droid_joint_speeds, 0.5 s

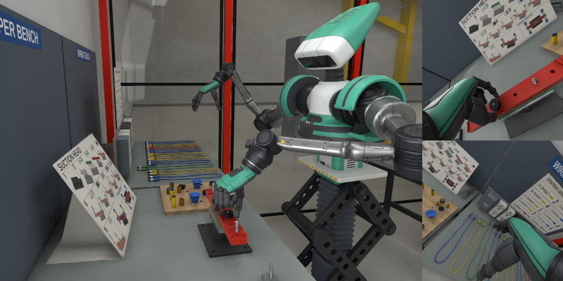R joints 13 58 40 114 67 -108 2, 377 -480 305, 0 0 -100, 100 0 0, 96, tips 15 -12 123, 21 106 124, 4 106 125, -13 107 122, -28 104 102. L joints 61 71 -70 125 44 -66 61, 467 233 97, 1 0 -100, -100 -1 -1, 15, tips 3 -26 125, 27 -67 126, 7 -44 74, -10 -41 67, -22 -40 60. Torso joints 311. Base. Camera 687 1006 463, -21 -96 -20, -98 22 1

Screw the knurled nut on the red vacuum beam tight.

[0.00, 0.00, 0.00, 0.00, 0.00, 0.00, 0.00, 0.00, 0.000, 0.000, 0.000, 0.000, 0.000, 0.000, 0.000, 0.000, 0.000, 0.000, 0.000, 0.000, 0.000, 0.000, 0.000, 0.00, 0.00, 0.00, 0.00, 0.00, 0.00, 0.00, 1.00, 0.013, -0.028, -0.005, -0.009, 0.029, -0.004, 0.000, 0.000, 0.000, 0.000, 0.000, 0.000, 0.000, 0.000, 0.000, 0.000, 0.000, 0.000, 0.000]
